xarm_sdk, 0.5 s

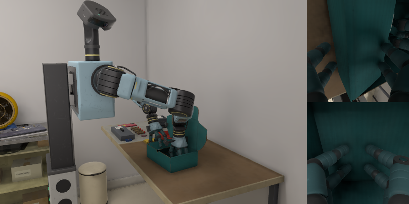R 457 -39 17, 0 0 -100, -11 99 0, 25, tips 19 -21 130, 19 20 130, -19 19 130, -19 -20 130. L 414 102 57, 5 -48 -88, 9 -87 48, 79, tips 19 45 131, 19 -51 131, -19 -46 131, -19 45 131. Base. Camera -161 -1110 541, 40 90 -17, 91 -41 -1
right.set_servo_cartesian([456.8, -39.2, 17.0, -179.7, 0.1, -174.0])
right.set_gripper_position(187)
right.move_thumb(18.6, -21.1, 130.4)
right.move_index(18.6, 19.6, 130.1)
right.move_middle(-18.6, 19.0, 130.1)
right.move_ring(-18.6, -19.7, 130.4)
left.set_servo_cartesian([414.2, 101.6, 57.0, 151.4, -0.1, 5.9])
left.set_gripper_position(605)
left.move_thumb(18.6, 44.6, 131.2)
left.move_index(18.6, -51.1, 131.4)
left.move_middle(-18.6, -45.9, 131.1)
left.move_ring(-18.6, 45.4, 131.3)
base.move(0.0, 0.0, 0.0)

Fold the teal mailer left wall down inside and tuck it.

right.set_servo_cartesian([456.3, -39.6, 9.1, -180.0, 0.2, -173.9])
right.set_gripper_position(209)
right.move_thumb(18.6, -22.3, 131.3)
right.move_index(18.6, 21.0, 130.5)
right.move_middle(-18.6, 21.1, 131.0)
right.move_ring(-18.6, -21.3, 130.7)
left.set_servo_cartesian([415.0, 105.4, 36.6, 162.3, 0.0, 5.9])
left.set_gripper_position(573)
left.move_thumb(18.6, 47.0, 131.3)
left.move_index(18.6, -43.9, 131.4)
left.move_middle(-18.6, -36.9, 131.1)
left.move_ring(-18.6, 47.7, 131.3)
